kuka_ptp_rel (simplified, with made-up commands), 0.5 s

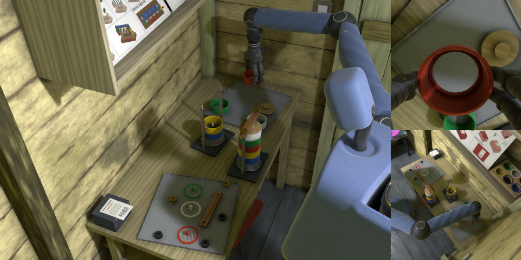R joints 113 46 -127 66 -78 22 -45, 897 -595 167, 1 -1 -100, -89 46 -2, 90, tips 0 -59 176, 15 55 178, -15 53 178. Torso joints 638. Base. Camera -271 932 1432, 56 -52 -65, -71 -70 -5

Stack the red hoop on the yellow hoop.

PTP_REL {A1 10.25, A2 0.68, A3 -2.91, A4 15.34, A5 -1.08, A6 1.74, A7 11.80}
GRIP(75.8)
SET_torso({t1 -1.0})
